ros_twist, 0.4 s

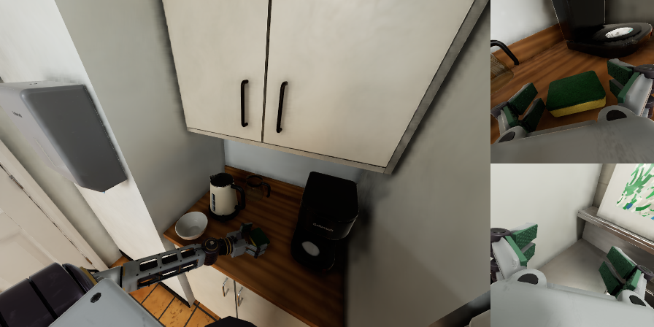R 451 -520 464, 72 60 -35, 58 -80 -17, 112. L 544 208 42, 80 -53 -29, -55 -83 0, 112. Camera 104 40 724, 76 40 -52, 46 -89 0

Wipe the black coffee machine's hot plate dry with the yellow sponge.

right_twist: {linear: {x: 0.000, y: 0.000, z: 0.000}, angular: {x: 0.00, y: 0.00, z: 0.00}}
right_gripper: {position: 0.112}
left_twist: {linear: {x: 0.000, y: 0.002, z: -0.002}, angular: {x: 0.00, y: 0.00, z: 0.00}}
left_gripper: {position: 0.072}
